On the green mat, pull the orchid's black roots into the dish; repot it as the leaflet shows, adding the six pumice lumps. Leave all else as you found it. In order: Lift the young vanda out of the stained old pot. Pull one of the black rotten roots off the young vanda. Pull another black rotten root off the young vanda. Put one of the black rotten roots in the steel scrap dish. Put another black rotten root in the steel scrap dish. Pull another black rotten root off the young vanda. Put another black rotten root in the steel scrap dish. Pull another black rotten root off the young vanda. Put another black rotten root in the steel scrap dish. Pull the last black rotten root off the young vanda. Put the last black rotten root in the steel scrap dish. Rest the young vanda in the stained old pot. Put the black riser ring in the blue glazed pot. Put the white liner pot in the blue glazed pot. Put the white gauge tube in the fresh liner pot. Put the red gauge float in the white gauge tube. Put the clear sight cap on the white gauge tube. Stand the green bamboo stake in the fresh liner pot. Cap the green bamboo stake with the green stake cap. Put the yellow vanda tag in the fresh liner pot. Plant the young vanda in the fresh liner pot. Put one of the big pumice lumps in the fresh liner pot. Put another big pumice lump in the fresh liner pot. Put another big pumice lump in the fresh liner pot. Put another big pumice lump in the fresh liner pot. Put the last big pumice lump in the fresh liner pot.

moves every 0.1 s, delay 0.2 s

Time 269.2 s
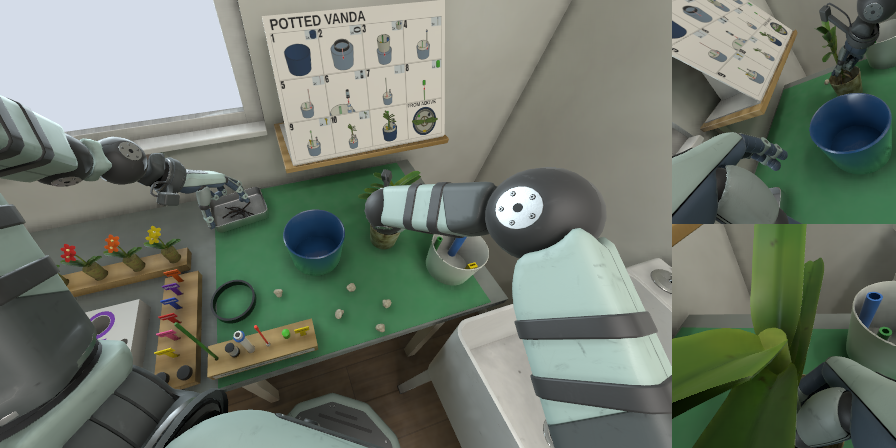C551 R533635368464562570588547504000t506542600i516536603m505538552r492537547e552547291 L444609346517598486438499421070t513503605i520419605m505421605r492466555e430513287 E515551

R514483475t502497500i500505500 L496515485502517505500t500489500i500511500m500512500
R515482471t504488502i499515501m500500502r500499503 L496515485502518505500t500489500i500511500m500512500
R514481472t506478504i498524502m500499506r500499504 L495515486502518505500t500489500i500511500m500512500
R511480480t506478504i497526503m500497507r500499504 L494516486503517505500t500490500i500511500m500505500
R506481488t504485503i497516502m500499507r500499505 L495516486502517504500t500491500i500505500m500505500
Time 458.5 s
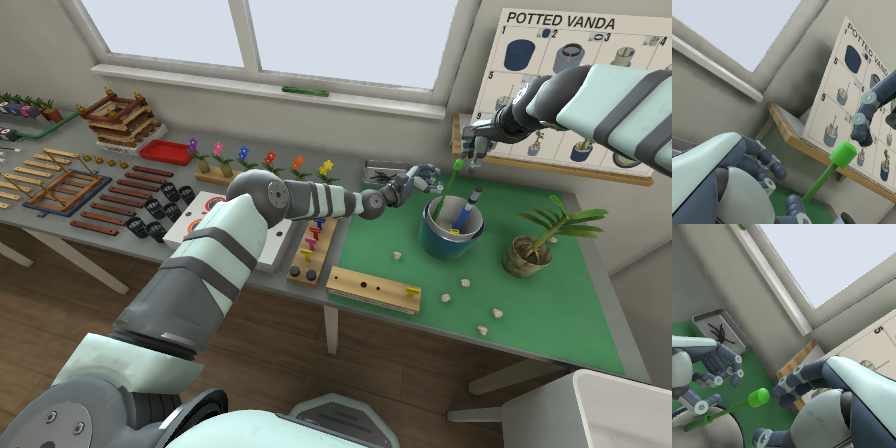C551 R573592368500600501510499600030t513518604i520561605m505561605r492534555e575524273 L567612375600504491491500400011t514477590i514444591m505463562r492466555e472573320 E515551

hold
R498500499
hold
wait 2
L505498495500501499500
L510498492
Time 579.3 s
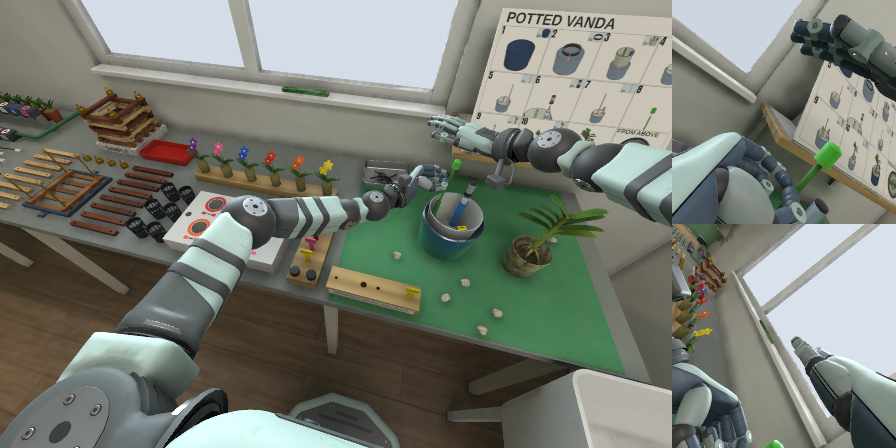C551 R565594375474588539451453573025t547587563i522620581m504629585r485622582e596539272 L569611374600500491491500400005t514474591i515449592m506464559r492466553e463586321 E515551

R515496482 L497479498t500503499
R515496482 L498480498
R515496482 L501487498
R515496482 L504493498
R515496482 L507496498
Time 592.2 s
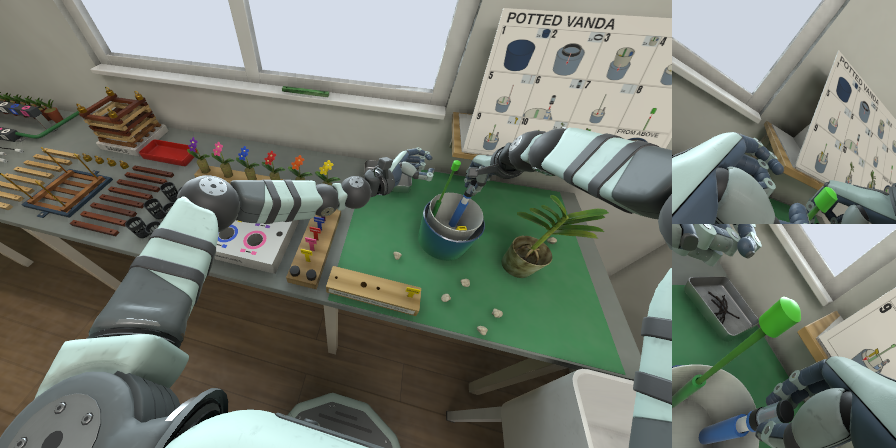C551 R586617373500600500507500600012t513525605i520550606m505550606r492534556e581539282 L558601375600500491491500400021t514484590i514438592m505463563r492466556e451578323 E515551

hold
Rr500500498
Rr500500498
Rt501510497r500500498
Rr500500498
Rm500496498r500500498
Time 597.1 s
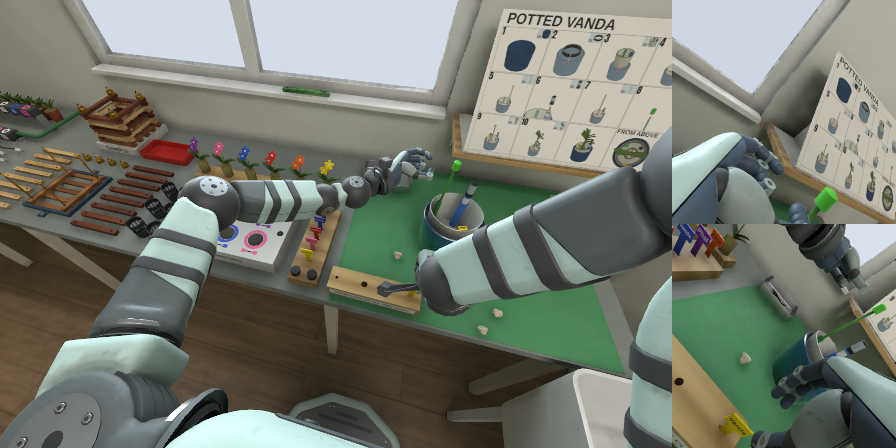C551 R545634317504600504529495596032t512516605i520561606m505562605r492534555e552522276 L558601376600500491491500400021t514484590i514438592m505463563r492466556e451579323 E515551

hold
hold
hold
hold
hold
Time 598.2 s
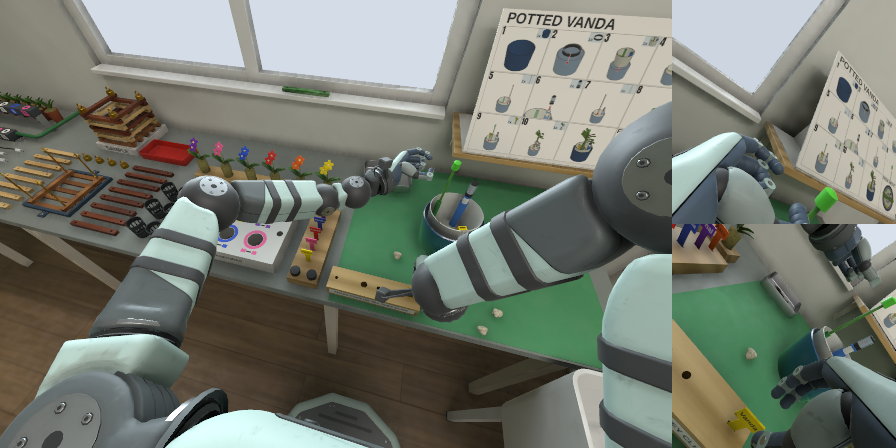C551 R545635317504600504529495596032t512516605i520561606m505562605r492534555e551523277 L558601375600500491491500400021t514484590i514438592m505463563r492466556e451578323 E515551

R499519497501498500500t501505499i500496499m500498499
R499520499501498500500t501509498i500494499m500496499r500500499e506522517
R499516500t500503500i500498500m500498500r500500501e514521516
R501509499t500503500i500498500m500499500r500500501
R501503498t500506499i500496499m500497499r500500499
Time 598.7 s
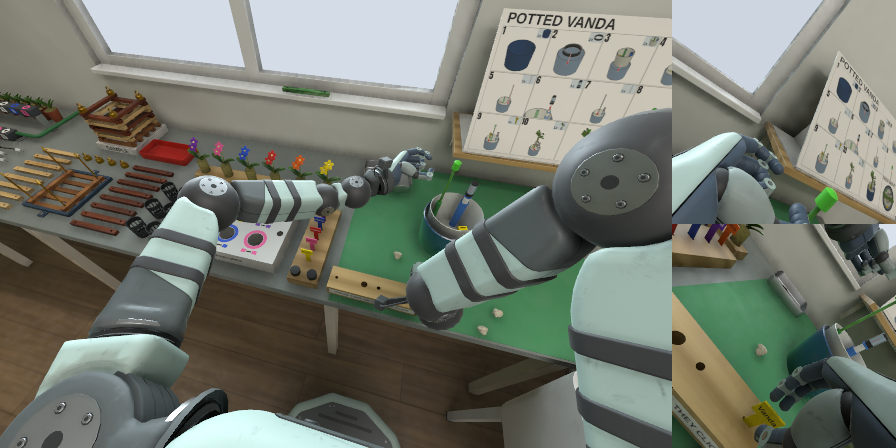C551 R545643317504600506527494596021t513524604i520556605m505558605r492534555e553532283 L558601375600500491491500400021t514484590i514438592m505463563r492466556e451578323 E515551

Rt500499500i500500499m501500500r499500500
Ri500502500m500500501r499500500
Rt500498501i500500501m500500501r500500501
R500499500t500503501i500497501m500496501
R500498500t500504500m500495500
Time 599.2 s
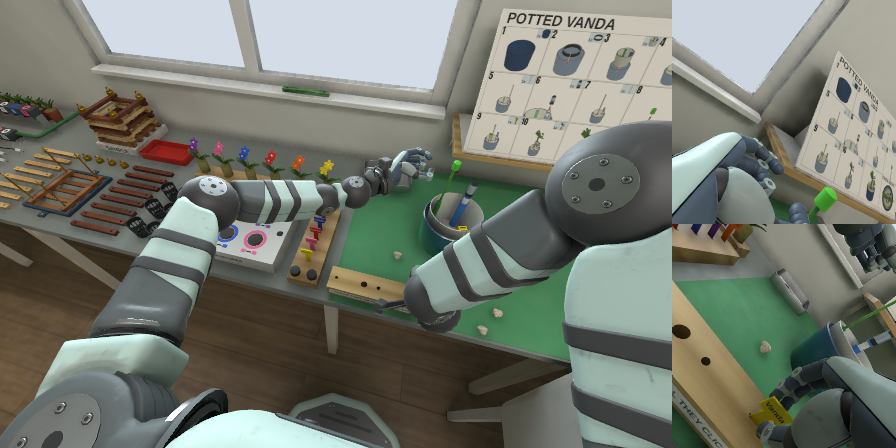C551 R545644317504600506527493596020t513523604i520556605m505557605r491534555e553533284 L558601375600500491491500400021t514484590i514438592m505463563r492466556e451578323 E515551

Rt500505500i500494500m500494500
Rt500506500i500494500m500494500
Ri500494500m500494500
Rt500505500i500493500m500494500
Rt500505500i500494500m500494500
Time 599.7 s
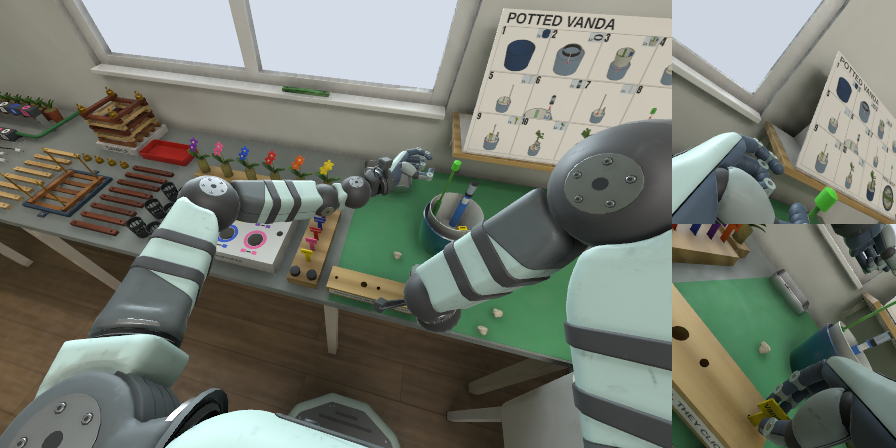C551 R545644317504600506527493596005t513530605i520548606m505549606r492534556e553532284 L558601375600500491491500400021t514484590i514438592m505463563r492466556e451578323 E515551

R500498498t500505499i500495499m500494499
R500489498m500498498
R499480497t501510496i498495498m500497497r500500498
R499477497t501515494i498493497m499495497
R499479497m499494497r500500497
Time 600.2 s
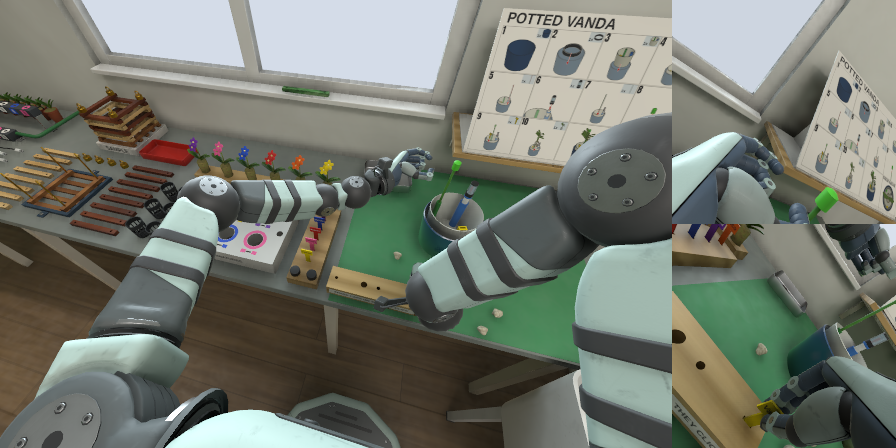C551 R545639316504600506527493596000t513533605i520544606m505545605r492534555e554528281 L558601375600500491491500400021t514484590i514438592m505463563r492466556e451578323 E515551

R499487498500500501500t502514494i498492497m499493497
Rr500500498
Rr500500498
hold
R501498500i498492497r500500498
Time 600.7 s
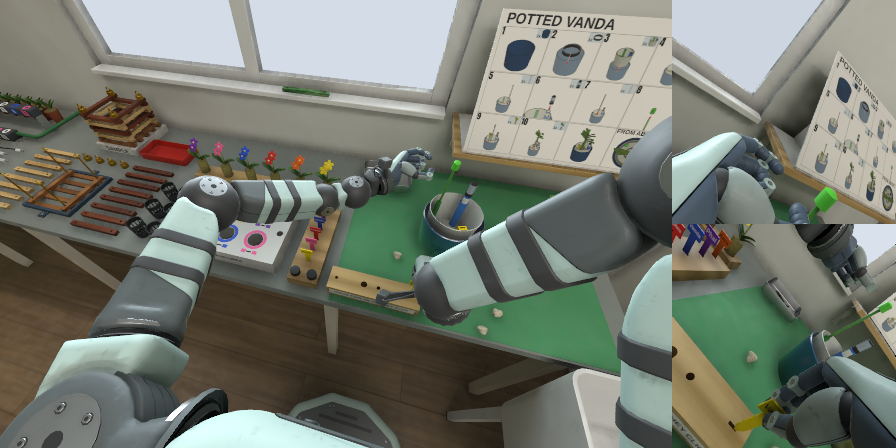C551 R544634316503600506526494596000t513534604i520543606m505545605r492534552e555524277 L558601375600500491491500400021t514484590i514438592m505463563r492466556e451578323 E515551

R507490506500499500500 L497500497501503503500
R515482514500498500500r500500498 L494502495501506506500
R523479521500496500500 L492504494502508508500
R528478527500495501500 L491504494502510510500
R530477530500494501500r500501498 L490505494502511511500
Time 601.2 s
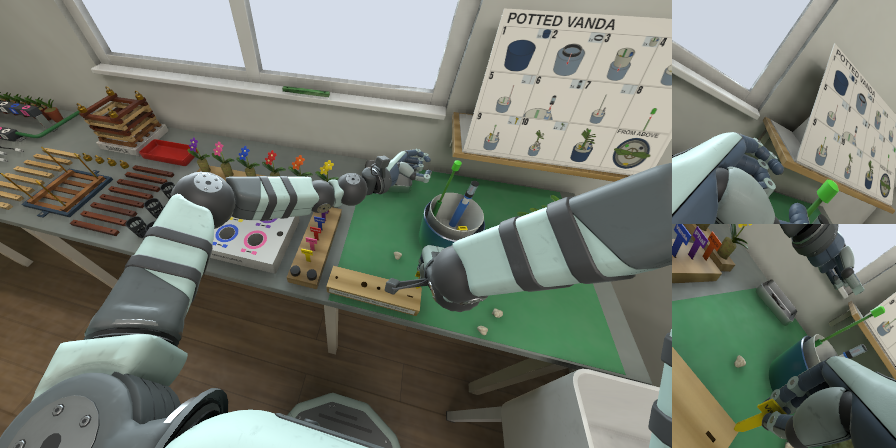C551 R551628322503600506523493597000t513534604i521543606m505544605r492534549e566520272 L556602374598508483483501401021t514484590i514438592m505463563r492466556e449576323 E515551

R531477530500494500500 L490504494503510510500
R530477530500494500500 L492503495502509509500
R529478530500495500500 L494502495501507507500
R530478530501495500500r500501499 L496501496501504503500
R529479529501494501500
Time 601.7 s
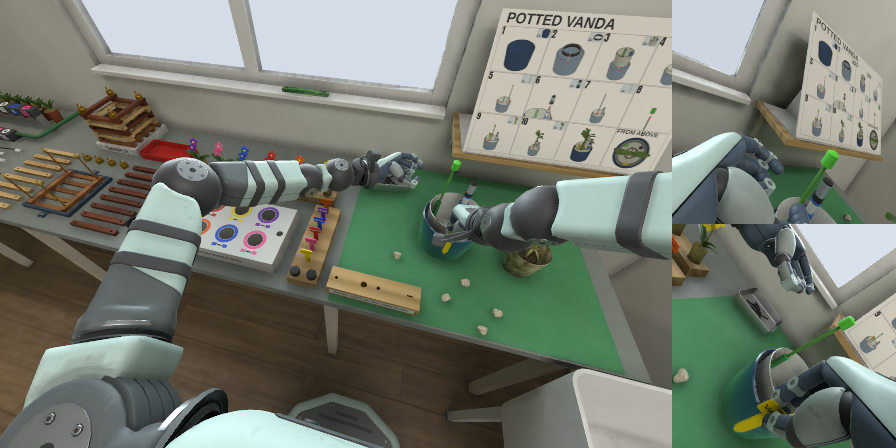C551 R567615340502600506513494599000t513534604i521543606m505544605r492535547e584520264 L551605371591525467466500406021t514484590i514438592m505463563r492466556e446569323 E515551

R523489523500495501500
R515500516500497500500
R507502508 L500499499
hold
R499499498
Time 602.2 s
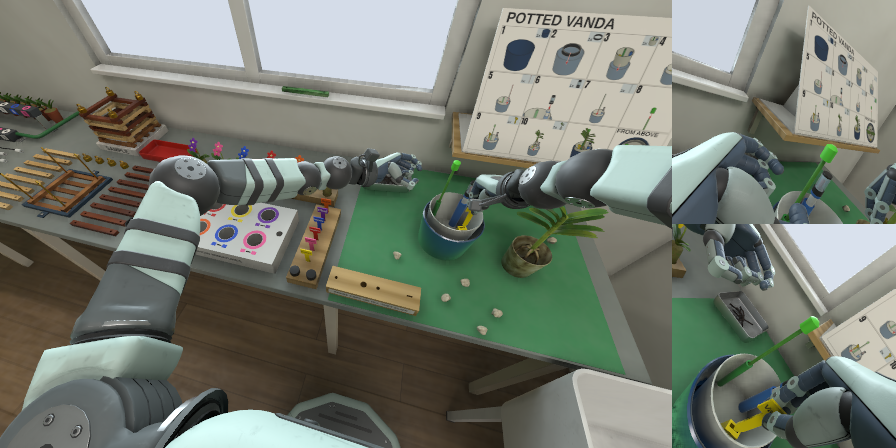C551 R578611351501600507506493600000t513534604i521543606m505544605r492536546e588524265 L551605370590526466465500406021t514484590i514438592m505463563r492466556e445569323 E515551

hold
hold
hold
L500500499
hold
L500499499
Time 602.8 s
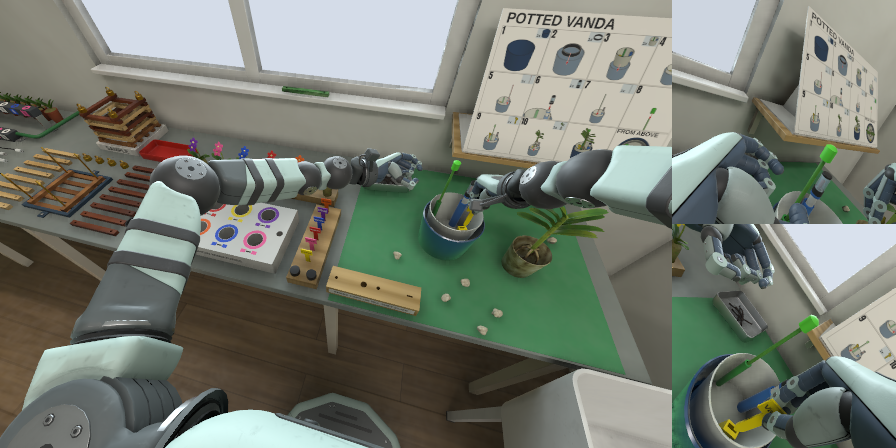C551 R578611351501600507506493600000t513534604i521543606m505544605r492536546e589524265 L551605371591525466465500406021t514484590i514438592m505463563r492466556e446569323 E515551

L500499499
hold
hold
R500504500501501500500
R501508501502501499500i497491497
R501506501502501499500
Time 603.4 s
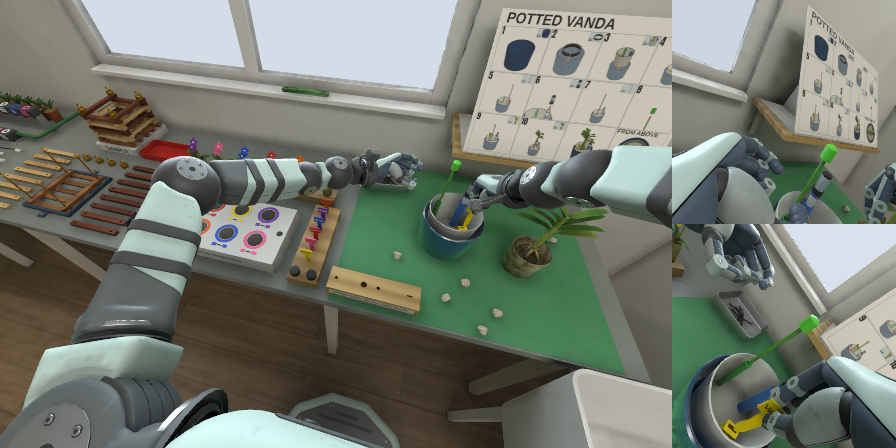C551 R578612351501600507507492599000t513534604i521543606m505544605r492536546e589524265 L551605371591525466465500406021t514484590i514438592m505463563r492466556e446569323 E515551

hold
hold
R499499498
hold
R498499499
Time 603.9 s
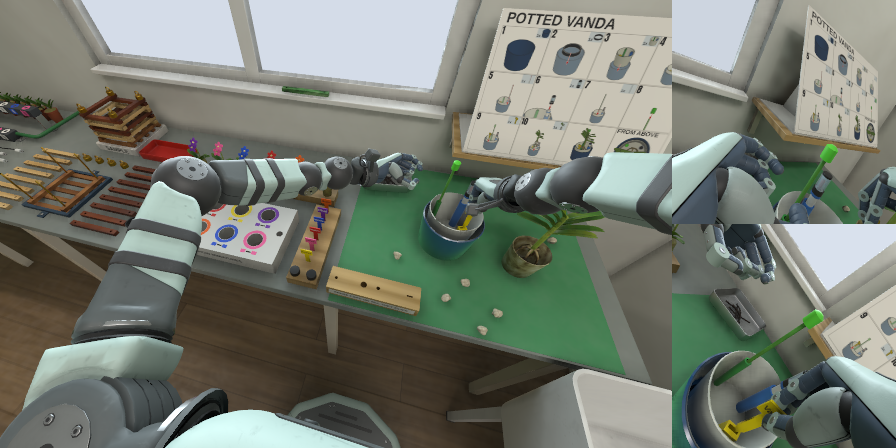C551 R579613352502600509508491599000t513533604i520543606m505544605r492536546e589525266 L551605371591525466465500406021t514484590i514438592m505463563r492466556e446569323 E515551

R498500499
R498503498
R499506498
R500508499
R500511498
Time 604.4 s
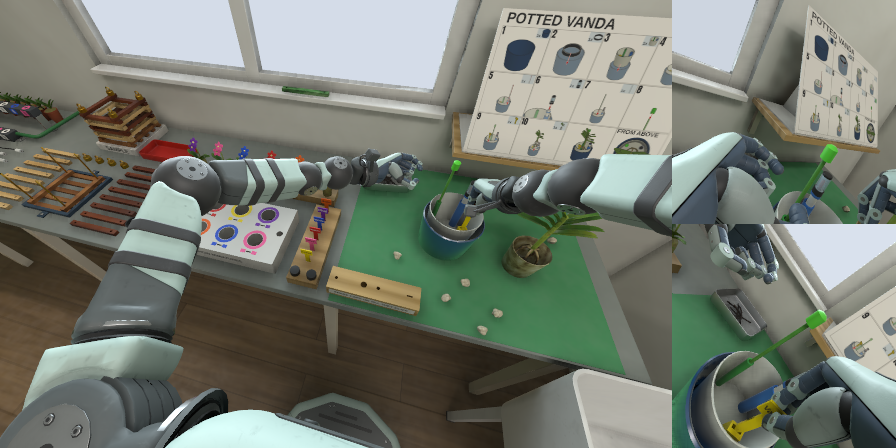C551 R578614352502600510508490599000t512533604i520542606m505544605r492536546e589525266 L551605371591525466465500406021t514484590i514438592m505463563r492466556e446569323 E515551

R500508499
hold
hold
hold
hold
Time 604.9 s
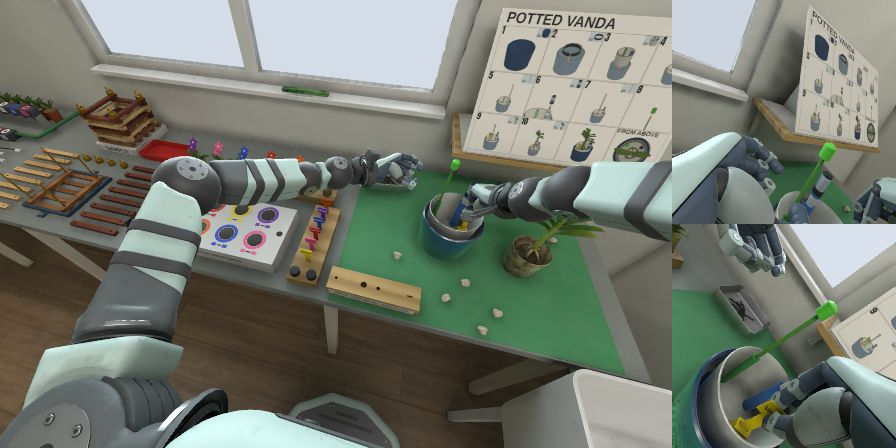C551 R578617351502600509508491599000t512533604i520542606m505544605r492536546e589527267 L551605371591525466465500406021t514484590i514438592m505463563r492466556e446569323 E515551

hold
R500501499
R500507500499500501500
R501512500499501502500
R501513500499501502500
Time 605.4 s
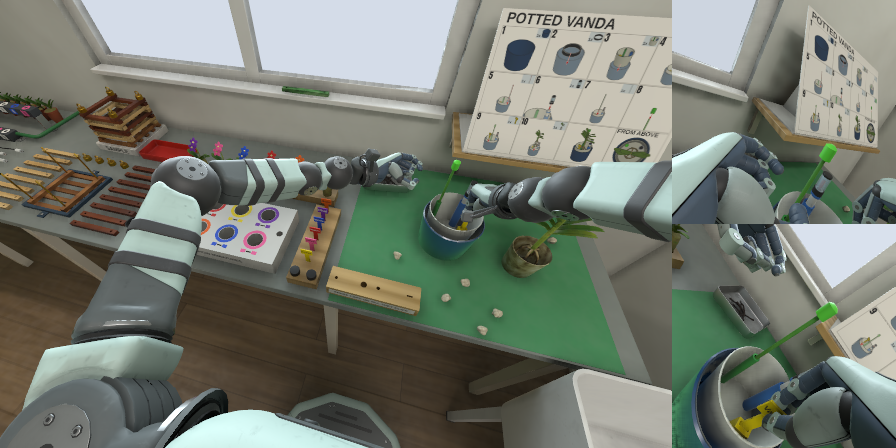C551 R578619352501600508508491599000t512533604i520542606m505544605r492536546e589528268 L551605371591525466465500406021t514484590i514438592m505463563r492466556e446569323 E515551

R500511500
R500506499
hold
hold
hold
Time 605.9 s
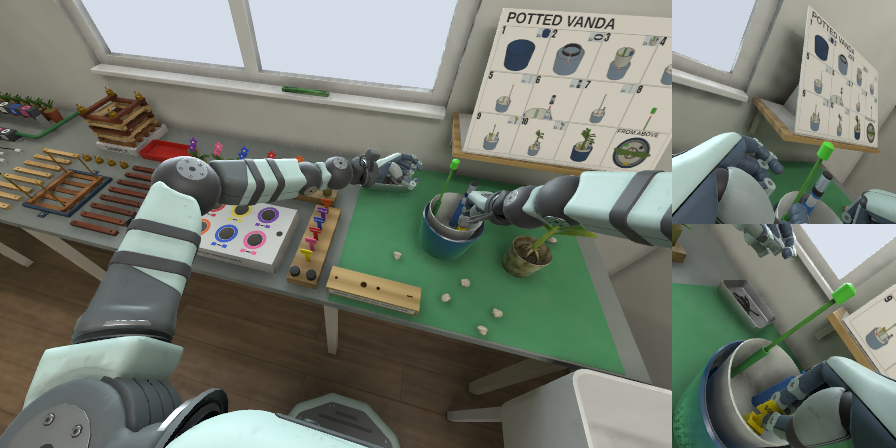C551 R579624352499600508509493599000t512533604i520542606m505544605r492536546e590531270 L551605371591525466465500406021t514484590i514438592m505463563r492466556e446569323 E515551

Rt502511496i499494498m500496498
R499499499t501504499i500498499m500499499
Rt500499500i500501500m500501500
hold
Ri500502501m500501500
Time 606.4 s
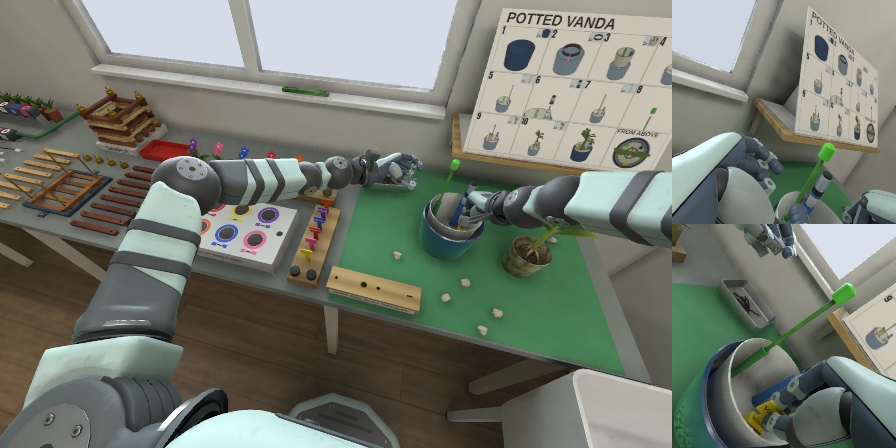C551 R578623352499600508509493599000t512532605i520542605m505545605r492536546e590530270 L551605371591525466465500406021t514484590i514438592m505463563r492466556e446569323 E515551

R500498499t500500499i500503501m500501500
R500492499t500498500i500506501m500503500
R500486499t501493500i500513501m500506500r500499503
R499484498t501491500i500513499m500508500r500498505
R499485499t500494500i500509499r500498507e501497496
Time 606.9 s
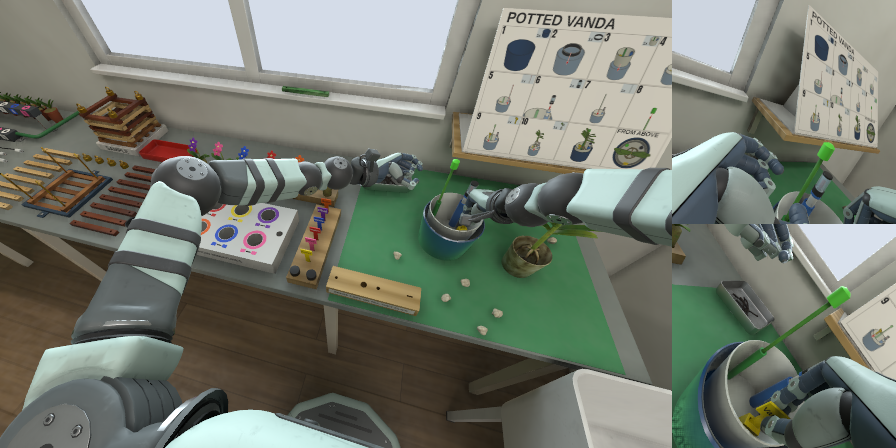C551 R579621352499600507509493599006t512529604i519547607m505548605r492536547e589529269 L551605371591525466465500406021t514484590i514438592m505463563r492466556e446569323 E515551

R499491499t500498500i500504499
Rt500501500r500500504
Ri500499500
hold
Rr500500501
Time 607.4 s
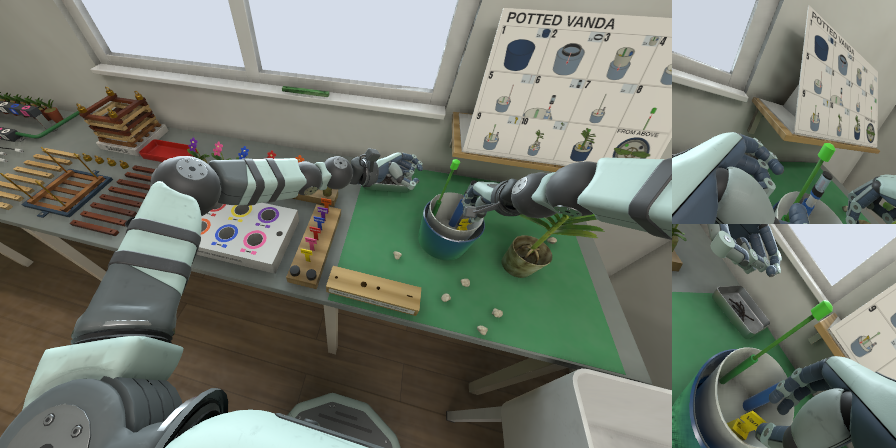C551 R578617352499600507509493599018t513524604i519555606m505554605r492534554e590527267 L551605371591525466465500406021t514484590i514438592m505463563r492466556e446569323 E515551

Rt500499500i501502500
Rt500492502i500510502m500493495
Rt499480502i497523502m499484481
Rt500471500i494529499m500483467
Rt500473497i494524496m499490468
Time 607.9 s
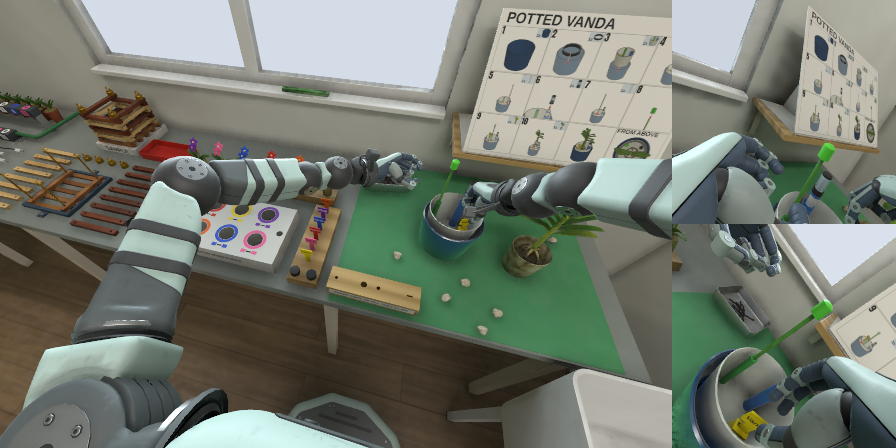C551 R578617352499600507509493599026t512517606i519565608m505547599r492534555e590527267 L551605371591525466465500406021t514484590i514438592m505463563r492466556e446569323 E515551

Rm500497478
Rm501499490
Rt500496499i499502499m501499495
Rm501500496
hold
